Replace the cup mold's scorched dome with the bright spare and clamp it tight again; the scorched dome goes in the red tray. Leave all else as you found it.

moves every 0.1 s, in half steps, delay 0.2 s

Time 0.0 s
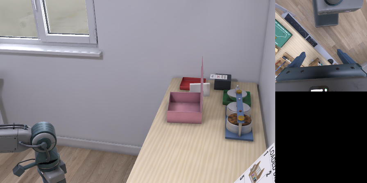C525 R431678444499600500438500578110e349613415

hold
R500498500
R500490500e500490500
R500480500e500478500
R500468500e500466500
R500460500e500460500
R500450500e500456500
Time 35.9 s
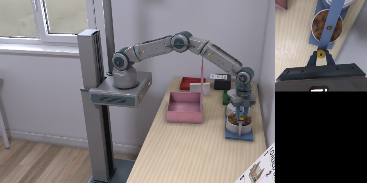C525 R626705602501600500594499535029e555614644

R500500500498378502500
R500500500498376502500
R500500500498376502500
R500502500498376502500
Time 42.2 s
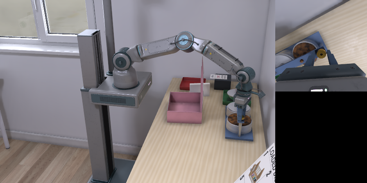C525 R626705602500600500443500418040e562618656

R500500500500400502500
R500500500500380502500
R500500500500378502500
R500500500500378500500
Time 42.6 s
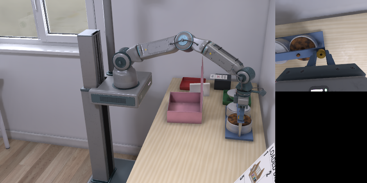C525 R626705602500600500491500400029e560617653

R500500500500376502500
R500500498500376502500
R500500498500376502500
R500502498500378502500
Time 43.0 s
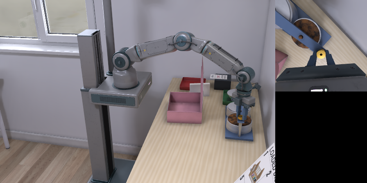C525 R626705602500600500569500428029e558615649

R500502498500378502500
R500502498498376502500
R500502498498376502500
R502502498498376502500
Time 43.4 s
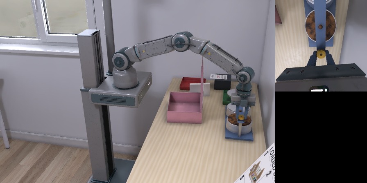C525 R626705602500600500600500504029e556614645

R502502498498378502500
R502502498498378502500
R502502498498378502500e486506472
R502502498498376502500
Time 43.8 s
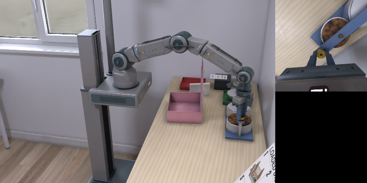C525 R626705602501600500563500578029e553614641

R502502498498376502500
R502504498498376502500
R502504498498376502500
R502504500498378500500
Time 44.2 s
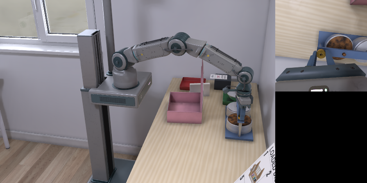C525 R626705602500600500483500598029e551615636

R502504500500378500500
R500504500500376502500
R500504500498376502500
R500502500498376502500
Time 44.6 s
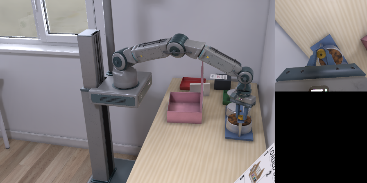C525 R626704602500600500415500552029e548616632

R500500500500378502500
R500498500500378502500
R500496500500378502500
R500494500498376502500
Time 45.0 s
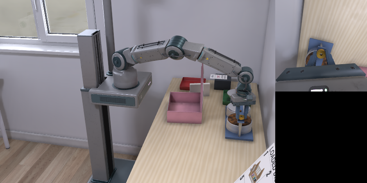C525 R626704602500600500405500470029e546618628

R500492500498384502500
R500492500498424502500
R498494500500468502500
hold
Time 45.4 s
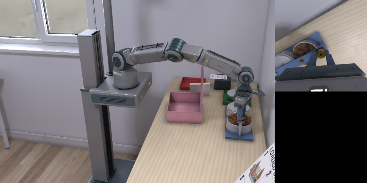C525 R626703602500600500456500410029e545619626

R500502500500500500500
R500500500
hold
R498490498
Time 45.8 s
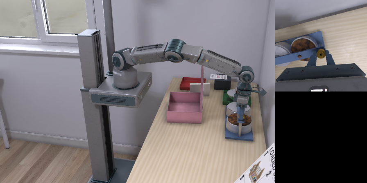C525 R626703602500600500462500408029e545620626

R493472497500504500500
R478468490500510500500
R451482479500520500500
R424506466500538500500
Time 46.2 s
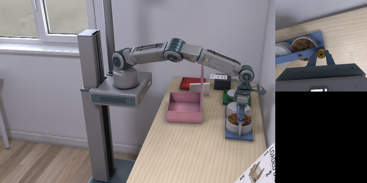C525 R626701602500600500461500408029e544618626

R403522456502562500500
R397530455502584498500e437456470
R401534457500602500500e447462480
R413534463500610500500
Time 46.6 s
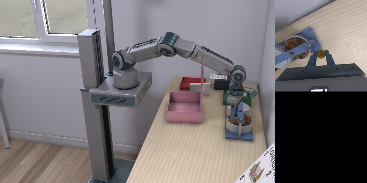C525 R610702595500600500433500426029e532607620

R424534466500614500500
R428536468500614500500
R431536469500614500500
R432540469500614500500
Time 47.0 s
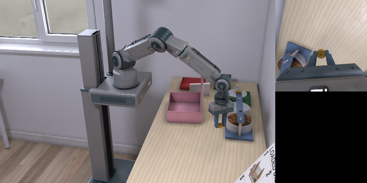C525 R593709587500600500400500492029e526602619

R432544469500614500500
R430552467500614500500
R428562468500610500500
R437568472500596500500
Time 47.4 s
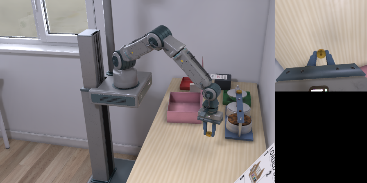C525 R579718581500600500424500566029e525601619

R458566482500574500500
R480554490498548500500
R493540497498524500500
R498524498
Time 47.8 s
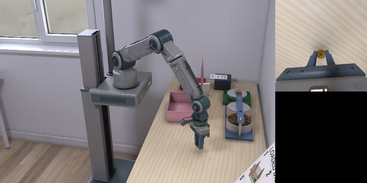C525 R568731576500600500476500597029e527607616

R498510500
hold
hold
R498506500500500500519
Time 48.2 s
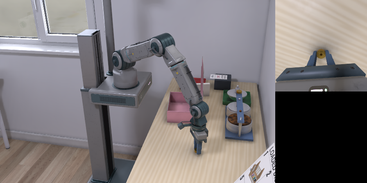C525 R568734576500600500483500598029e528608616

hold
hold
hold
hold
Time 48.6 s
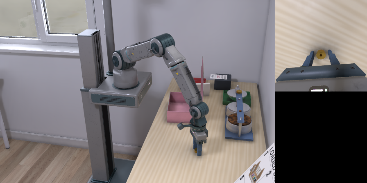C525 R568735576500600500483500599048e528609616

hold
R502474500500502500500
R505446503500510500500
R515416513500532500500
R528406529500556500500
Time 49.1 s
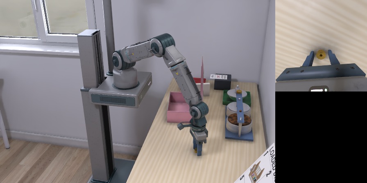C525 R568732575500600500484500599048e528605617

R551402553500576500500
R565410570500588500500
R578422584500596500500
R582434592500600500500
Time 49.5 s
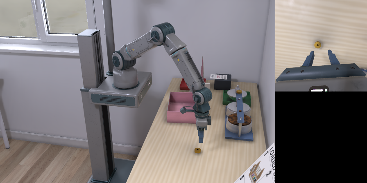C525 R575714583500600500524500597048e532593631

R585446597500606498500
R584454601500610498500
R584462605502616498500
R585468607502618498500
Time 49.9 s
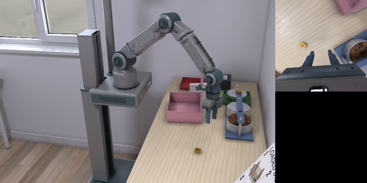C525 R591701601500600499582500558048e541588651

R585474609500616500500
R584480612500614500500
R582486612500610498500
R580490612500604498500
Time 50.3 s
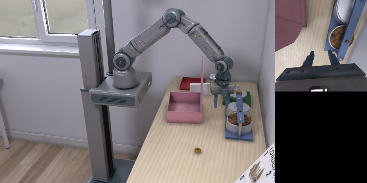C525 R608695623499600500598501482048e550590670

R578494615502594498500
R579498617502584498500
R577504617500574498500
R576506615500564500500
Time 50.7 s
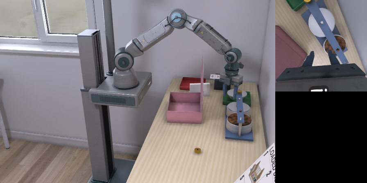C525 R624693646500600500564500423048e556596687

R572508612500554500500
R565508601500546500500
R551508582500534498500
R536506556500522498500
